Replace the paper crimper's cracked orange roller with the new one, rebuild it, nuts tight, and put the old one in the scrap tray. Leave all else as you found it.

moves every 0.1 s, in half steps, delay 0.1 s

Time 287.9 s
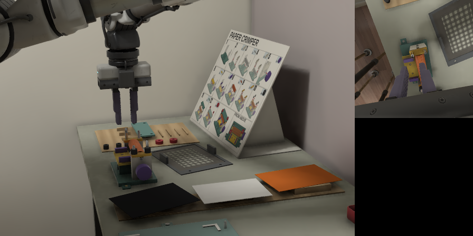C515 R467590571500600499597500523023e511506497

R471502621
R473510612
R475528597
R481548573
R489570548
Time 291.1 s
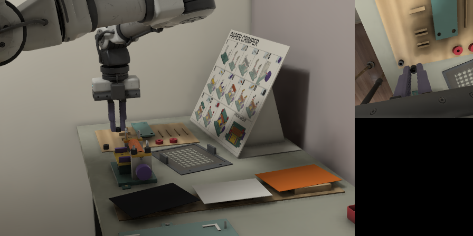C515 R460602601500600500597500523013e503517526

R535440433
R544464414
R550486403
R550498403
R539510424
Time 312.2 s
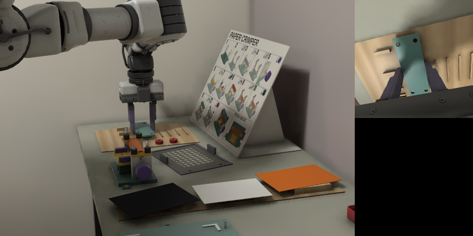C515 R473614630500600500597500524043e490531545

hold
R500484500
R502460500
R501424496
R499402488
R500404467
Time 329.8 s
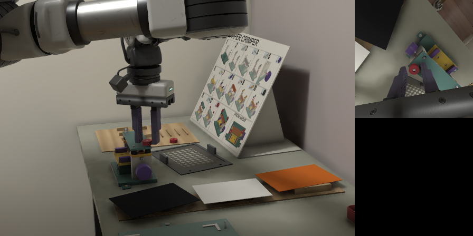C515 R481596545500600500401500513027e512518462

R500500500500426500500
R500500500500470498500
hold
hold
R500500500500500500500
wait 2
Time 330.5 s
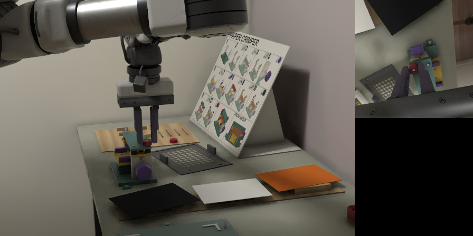C515 R481596545500600500402500480019e512517463

R500500500500550500500e501508498
R500500500500600500500
R500500500500624500500
R500500500500624500500
R500500500500624500500
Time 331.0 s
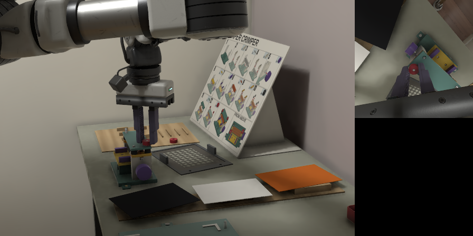C515 R481596545500600500416500555019e512518462

R500500500500626500500e500510500
R500500500500626502500
R500500500500626502500
R500500500499624502500
R500500500500624500500
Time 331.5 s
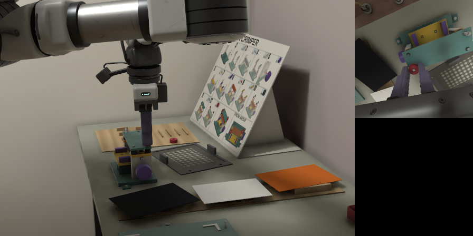C515 R481596545500600500513500599019e512520462

R500500502500626500500e501510498
R500500500499626502500
R500500502500626502500
R500500500500626502500
R500500502500624502500e500510500
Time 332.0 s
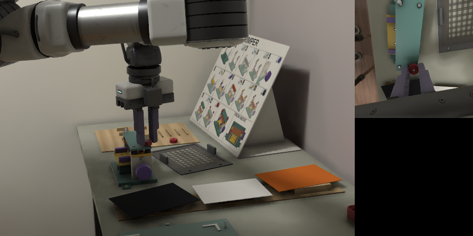C515 R481596545500600500595500531019e512521462

R500500502499624502500
R500500502500626502500
R500500502500626502500
R502500501500626502500e499516496
R502500501500624502500
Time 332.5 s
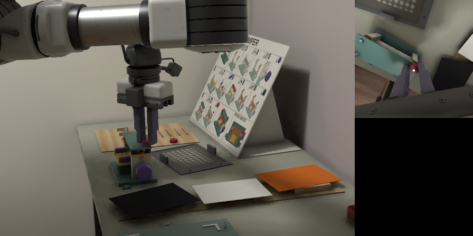C515 R481596545500600500577500436019e512523462

R502500501500624500500
R502500501500626500500
R502500501500626500500e500516494
R502500500500626500510
R502500500500626500509
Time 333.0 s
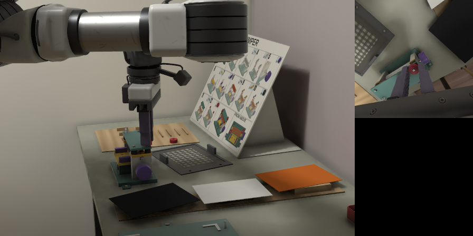C515 R481596545500600500465500406019e512527461

R502500500500618500500
R500502500500576500500
hold
R500500500
hold
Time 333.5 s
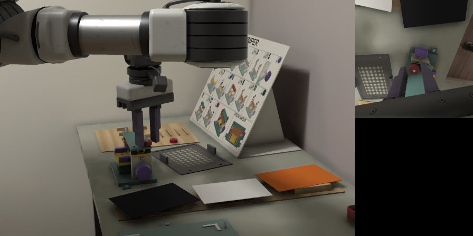C515 R481596545500600500421500439028e512528461

hold
hold
R500500500500450500500
R500500500500400500500e500498502
R500500500500378500500
R498500500500376500500
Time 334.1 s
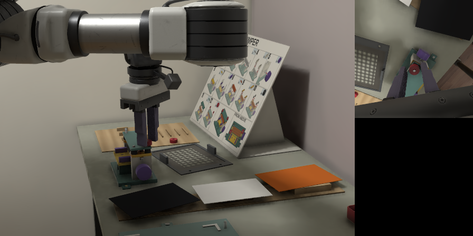C515 R481596545500600500455500411028e512528461

R500500500500374498500
R500500500500374500500
R500500500500376500500
R500500500502376500500
R500500500502374500500
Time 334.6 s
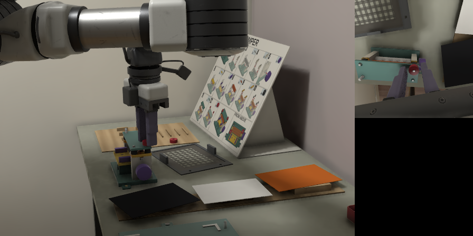C515 R481596545500600500569500428028e512524462

R500500500500374500500e500496500
R500500500500376500500
R500500500500376500500
R500500500502374500500
R500500500502374500500
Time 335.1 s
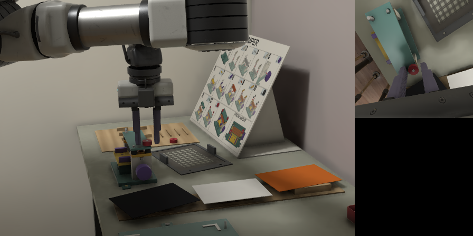C515 R481596545500600500595500531028e512522462

R500500500500376500500
R500500500500376500500
R498500500500374500500
R500500500502374500500
R500500500502374500500
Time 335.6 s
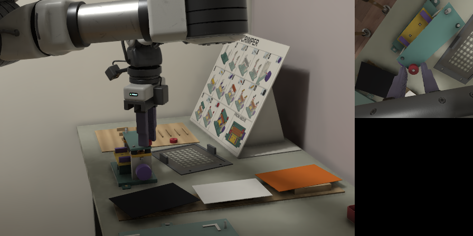C515 R481596545500600500513500599028e512520462

R500500500500376498500
R500500500500376498500
R500500500500374500500e500502500
R500500500500374500500
R500500500500376500482
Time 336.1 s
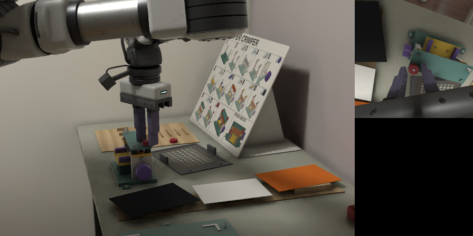C515 R481596545500600500423500564028e512519462

R500500500500376500500
R500500500500382500500
R500500500500424500500
R500500500500470500500
hold
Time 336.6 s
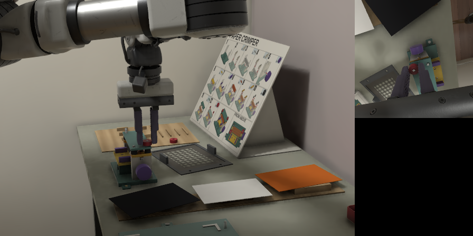C515 R481596545499600500402499480018e512518463

hold
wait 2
R500500500500550500500
R502500500500600500500
R502500500500624500500e500508498
R500500500500624498500
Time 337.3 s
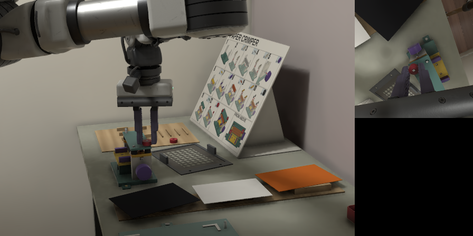C515 R481596545500600500403500525018e512518462

R500500500500624500500
R500500500500624500500
R500500500498626500500e502510500
R500500500498626500500
R500500500500626500500
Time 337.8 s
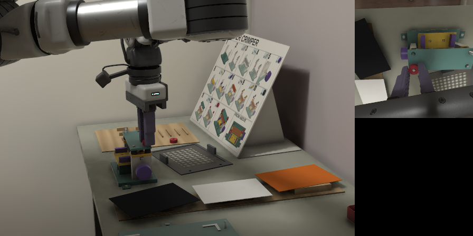C515 R481596545500600500480500598018e512520462

R500500500500626500500
R500500500500624500500
R500500500500624500500
R500500502499626502500e500514502
R500500502499626502500
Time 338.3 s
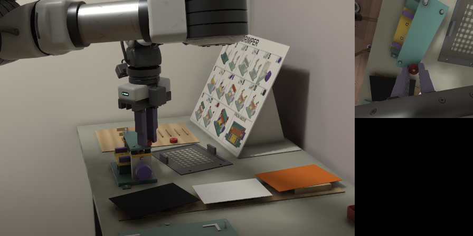C515 R481596545500600500572500570018e512521462

R500500502500626502500
R500500502500624500500
R500500502500624500500
R500500502500626500500e500512500
R502500501500626502500
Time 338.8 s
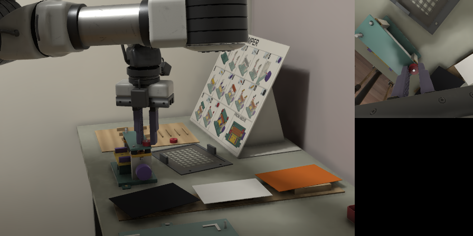C515 R481596545500600500589500455018e512524462

R502500501500626502500
R502500501500626502500e500512498
R502500501500626500500
R502502501500624500500
R502502501500624500510
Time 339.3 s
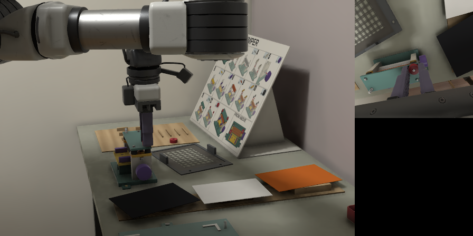C515 R481596545500600500498500400018e512526461

R502502500500626500509
R502502500500618500500
R502502500500576500500
R500500500500530502500
hold
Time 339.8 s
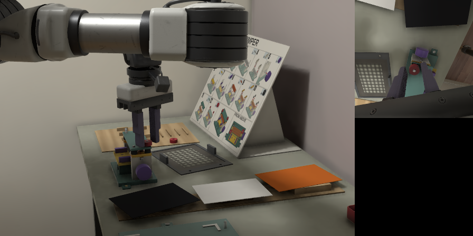C515 R481596545501600500421501439028e512528461

R500500500500500500500
hold
hold
hold
R500500500500450500500
R500500500500400500500
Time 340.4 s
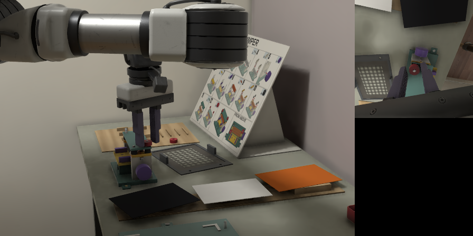C515 R481596545500600500429500430027e512528461

R500500500500376500500
R500500500500376500500
R500500500500376500500
R500500500502374500500
R500500500502374500500
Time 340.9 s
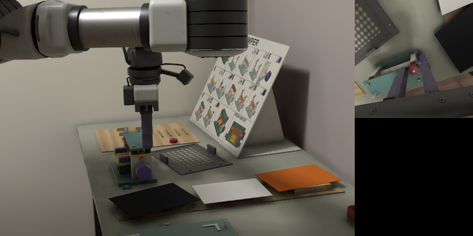C515 R481596545500600500531500405027e512524461

R500498500502374500500
R500498500500376498500
R500500500500376498500e501492504
R500500500500374500500
R500500500500374500500
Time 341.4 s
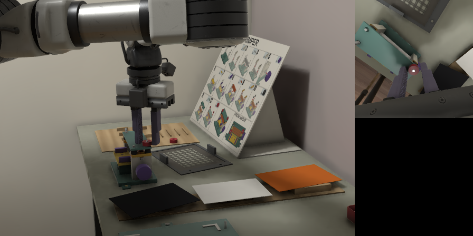C515 R481596545500600500599500487027e512521462

R500500500500376500500
R498500500502376500500
R500500500502374500500
R500500500500374500500e500498500
R500500500500374500500
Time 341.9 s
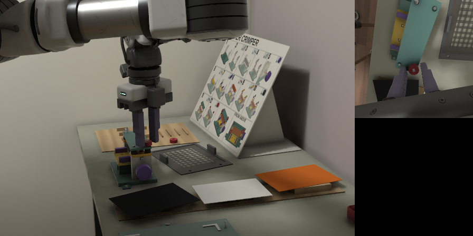C515 R481596545500600500555500584027e512519462

R500500502500376500500
R500500500500376500500
R500500500500374500500
R500500500500374500500
R500500500502376500500
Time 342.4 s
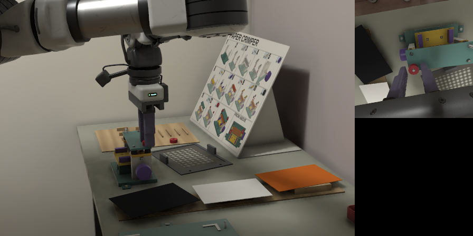C515 R481596545500600500448500586027e512517463

R500500500502376500500
R500500500500374498482
R500500500500374498500
R500500500500384500500
R500500500500426500500
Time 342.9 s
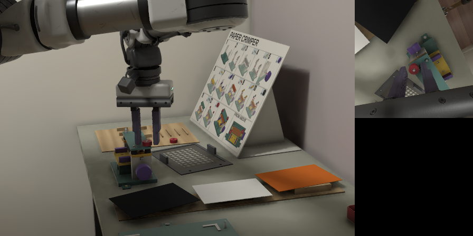C515 R481596545500600500400500493019e512515463

R500500500500470500500
hold
hold
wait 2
R502500500500550500500
R502500500500600500500e501508496
